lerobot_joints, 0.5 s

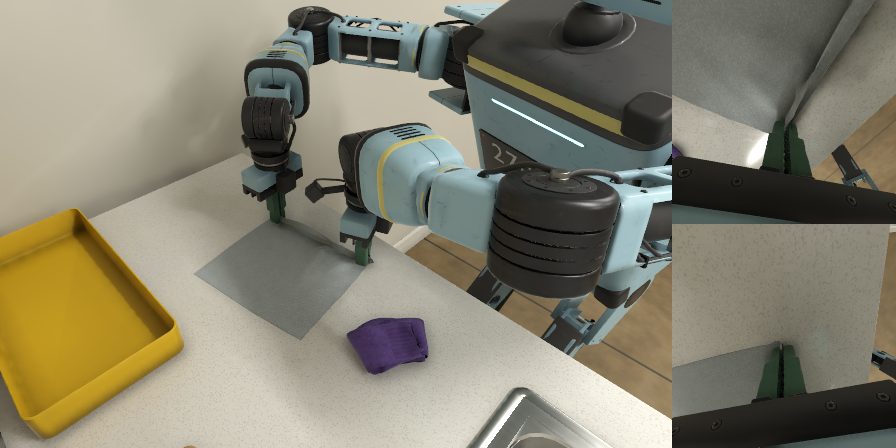R joints 117 54 -101 109 -91 81 -57, 473 -272 923, 0 0 -100, -93 -38 0, 3. L joints 121 -2 -104 95 -83 75 45, 385 -89 923, 0 0 -100, -77 -64 0, 3. Torso joints 434. Base. Camera 694 385 1463, -36 -68 -64, -88 47 0
{"right_j1.pos": 117.2, "right_j2.pos": 54.1, "right_j3.pos": -101.2, "right_j4.pos": 109.2, "right_j5.pos": -90.6, "right_j6.pos": 81.3, "right_j7.pos": -57.1, "right_grip.pos": 3, "left_j1.pos": 121.4, "left_j2.pos": -2.1, "left_j3.pos": -104.0, "left_j4.pos": 95.1, "left_j5.pos": -83.0, "left_j6.pos": 75.1, "left_j7.pos": 45.3, "left_grip.pos": 3, "t1.pos": 434.0, "forward.pos": 0.0, "left.pos": 0.0, "turn_left.pos": 0.0}

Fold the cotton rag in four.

{"right_j1.pos": 118.5, "right_j2.pos": 52.9, "right_j3.pos": -100.2, "right_j4.pos": 107.6, "right_j5.pos": -88.6, "right_j6.pos": 83.5, "right_j7.pos": -58.3, "right_grip.pos": 5, "left_j1.pos": 122.1, "left_j2.pos": -1.2, "left_j3.pos": -102.7, "left_j4.pos": 94.1, "left_j5.pos": -81.4, "left_j6.pos": 76.2, "left_j7.pos": 43.7, "left_grip.pos": 5, "t1.pos": 433.7, "forward.pos": 0.1, "left.pos": 0.0, "turn_left.pos": 0.0}
